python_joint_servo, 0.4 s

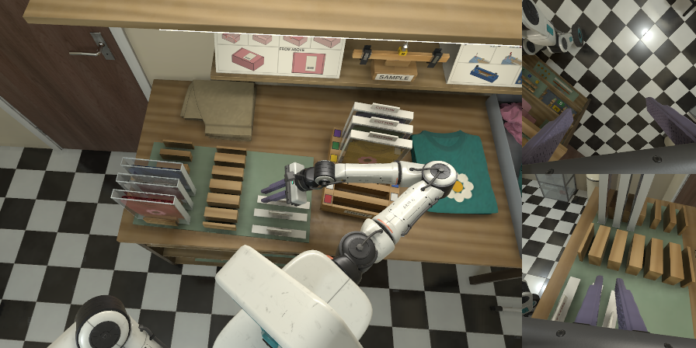R joints 84 98 -99 138 -94 38 -10, 377 -245 139, 45 49 -75, 74 -67 0, 22. L joints 129 -3 84 104 54 92 81, 260 529 331, 8 -6 -99, -7 100 -6, 128. Torso joints 388. Base. Camera 102 31 1253, 29 -26 -92, -69 -73 -1
right.servo_j([1.461, 1.706, -1.732, 2.408, -1.640, 0.658, -0.180])
right.gripper.move(0.022)
left.servo_j([2.247, -0.045, 1.460, 1.817, 0.950, 1.604, 1.413])
left.gripper.move(0.128)
torso.move(0.388)
base.move(0.000, 0.000, 0.000)

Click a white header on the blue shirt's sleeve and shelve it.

right.servo_j([1.462, 1.711, -1.730, 2.409, -1.635, 0.658, -0.187])
left.servo_j([2.246, -0.045, 1.460, 1.817, 0.951, 1.603, 1.413])
base.move(0.010, -0.001, -0.154)
